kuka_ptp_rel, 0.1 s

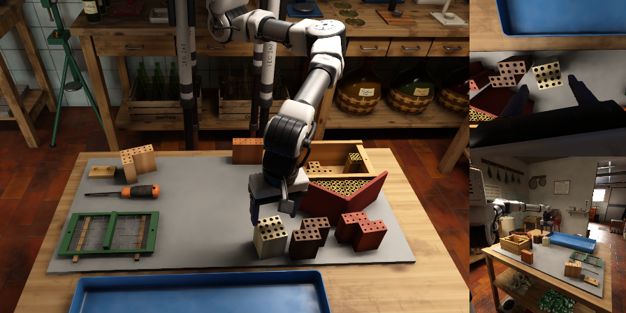R joints -45 101 98 76 78 86 -42, 844 79 138, -1 1 -100, 21 -98 -1, 76. Torso joints 641. Base. Camera 1328 -45 754, -74 5 -67, 5 100 2

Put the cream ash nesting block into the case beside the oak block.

PTP_REL {A1 0.02, A2 -0.74, A3 0.66, A4 0.25, A5 0.58, A6 -0.90, A7 -0.48}
